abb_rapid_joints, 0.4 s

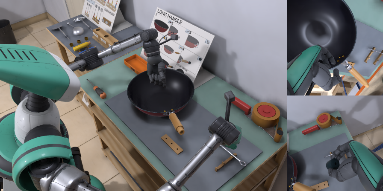R joints 103 55 -60 75 97 -81 58, 662 -263 199, -12 73 -67, 86 -26 -43, 25, tips 15 25 124, 24 64 125, 6 66 125, -10 43 56, -22 42 51. L joints 96 31 -51 81 96 -98 123, 599 38 186, -18 -91 -37, -19 -34 92, 5, tips 18 -32 107, 18 -62 108, 6 -44 74, -10 -41 66, -21 -39 60. Torso joints 107. Base. Camera 262 -768 952, 21 70 -68, 93 -36 -8
T_ROB_R: MoveAbsJ [103.1,55.2,-60.0,74.8,96.6,-80.6,57.9], vmax, fine, tool0;
T_ROB_R: g_MoveTo 25.2;
T_ROB_R: Set_thumb [15.2,24.9,124.2];
T_ROB_R: Set_index [23.7,64.2,125.1];
T_ROB_R: Set_middle [5.6,66.1,125.5];
T_ROB_R: Set_ring [-10.3,43.1,55.6];
T_ROB_R: Set_little [-21.9,41.6,50.8];
T_ROB_L: MoveAbsJ [95.6,31.1,-50.9,80.5,96.4,-97.8,123.3], vmax, fine, tool0;
T_ROB_L: g_MoveTo 5.3;
T_ROB_L: Set_thumb [17.7,-32.5,106.8];
T_ROB_L: Set_index [17.8,-61.6,108.1];
T_ROB_L: Set_middle [6.4,-43.9,73.9];
T_ROB_L: Set_ring [-9.6,-40.6,66.5];
T_ROB_L: Set_little [-21.2,-39.4,59.6];
Set_torso [107.4];
Set_base [0.0,0.0,0.0];

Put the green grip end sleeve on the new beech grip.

T_ROB_R: MoveAbsJ [89.6,76.0,-55.6,97.0,110.7,-70.1,84.7], vmax, fine, tool0;
T_ROB_R: g_MoveTo 10.3;
T_ROB_R: Set_thumb [16.2,39.1,120.8];
T_ROB_R: Set_index [22.6,57.3,123.1];
T_ROB_R: Set_middle [5.5,58.1,122.5];
T_ROB_R: Set_ring [-10.6,42.7,55.7];
T_ROB_R: Set_little [-21.4,41.3,51.2];
T_ROB_L: MoveAbsJ [95.6,31.2,-50.9,80.6,96.4,-97.8,123.4], vmax, fine, tool0;
T_ROB_L: g_MoveTo 4.9;
T_ROB_L: Set_thumb [17.8,-32.4,106.8];
T_ROB_L: Set_index [17.8,-61.3,108.0];
T_ROB_L: Set_middle [6.4,-43.5,73.7];
T_ROB_L: Set_ring [-9.6,-40.1,66.2];
T_ROB_L: Set_little [-21.0,-39.5,59.6];
